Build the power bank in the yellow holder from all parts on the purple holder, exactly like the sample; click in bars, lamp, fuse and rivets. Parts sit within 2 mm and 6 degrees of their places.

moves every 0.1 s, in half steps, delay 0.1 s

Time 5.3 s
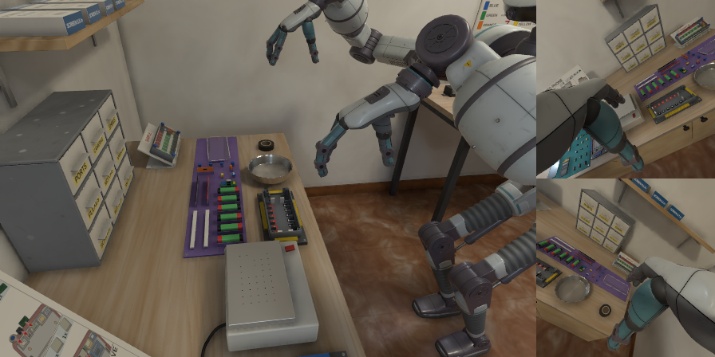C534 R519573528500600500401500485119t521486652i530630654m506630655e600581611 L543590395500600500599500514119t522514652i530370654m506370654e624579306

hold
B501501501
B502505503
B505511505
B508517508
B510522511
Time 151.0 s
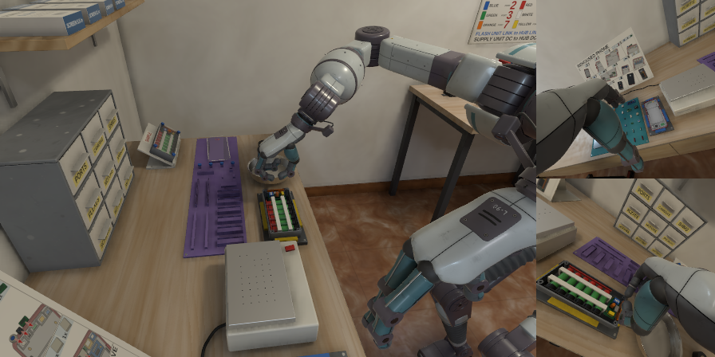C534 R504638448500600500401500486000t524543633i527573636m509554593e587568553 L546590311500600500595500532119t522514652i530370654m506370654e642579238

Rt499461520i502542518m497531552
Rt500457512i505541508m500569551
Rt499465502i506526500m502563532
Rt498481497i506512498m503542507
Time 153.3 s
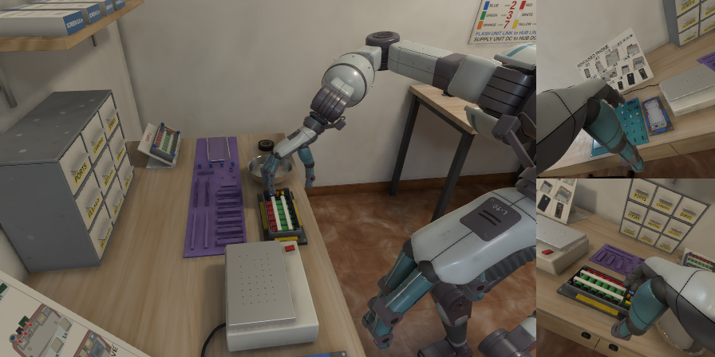C534 R514640445503597477401500486088t521504653i533613654m509612655e599574560 L546590311500600500595500532119t522514652i530370654m506370654e642579238

R502524499
R503524500
R503522500
R503526500499500498500
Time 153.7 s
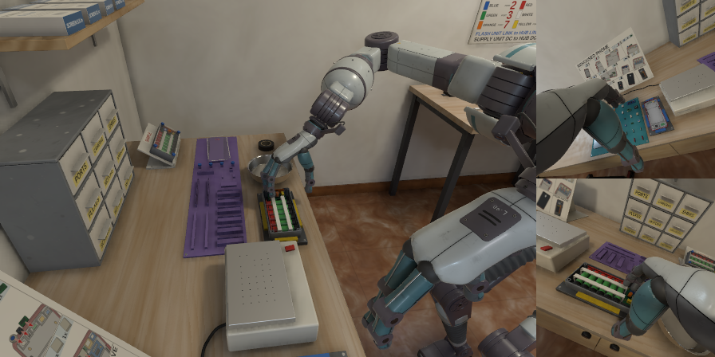C534 R514644444502597477401499486088t521504653i533613654m509612654e599574560 L546589311500600500595500531119t522514652i530370654m506370654e642579238

R503524500m500501501
R503522500
Rm499500502
R502518499t500499500m499500503
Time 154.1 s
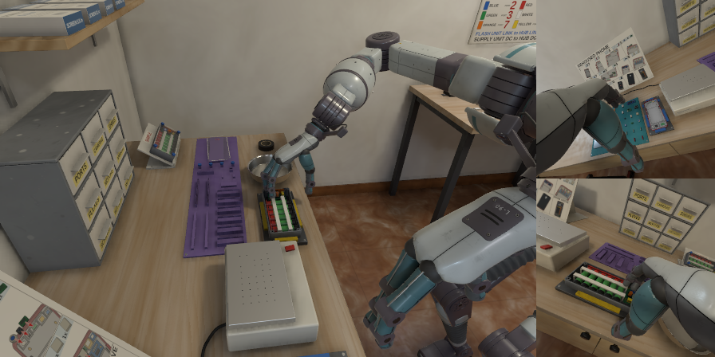C534 R515645444500597476401496486088t521504653i533613654m510612653e600575560 L547589311499600500595501531119t522514652i530370654m506370654e642579238

R500508500
R499498498m498501503
R497484500
R497474500
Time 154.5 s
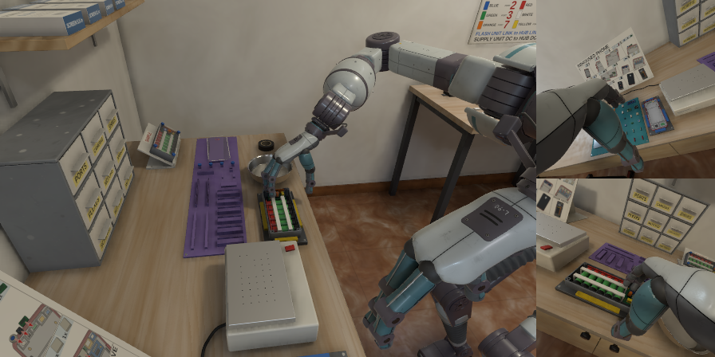C534 R515644444501597476401498486088t521504653i533613654m509612655e599574560 L546590311500600500595500532119t522514652i530370654m506370654e642579238

R499476498
Rm501499499
hold
hold
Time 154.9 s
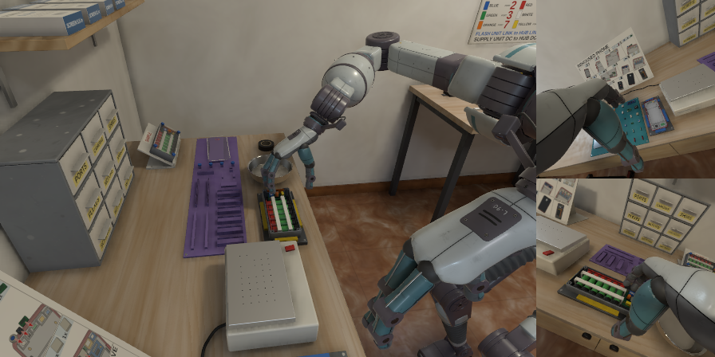C534 R514640444503597476401500486089t521504653i533613654m508613656e599574560 L546589311500600500595500532119t522514652i530370654m506370654e642579238

R511500502
R524502502
R538506504
R544512505
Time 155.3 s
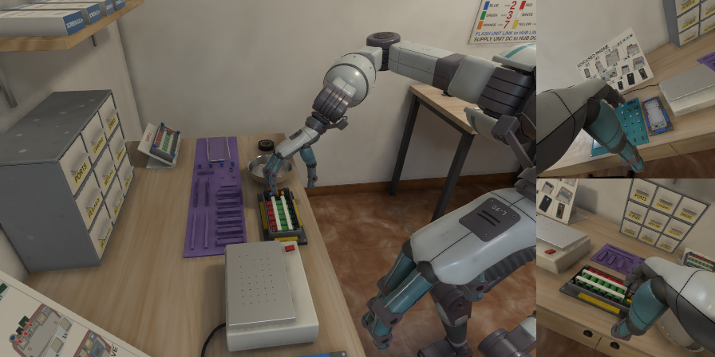C534 R517640444503597476401500486089t521504653i533613654m509612655e601574561 L546590311500600500595500531119t522514652i530370654m506370654e642579238

R532520503
R513526500
R503528500
R501528502
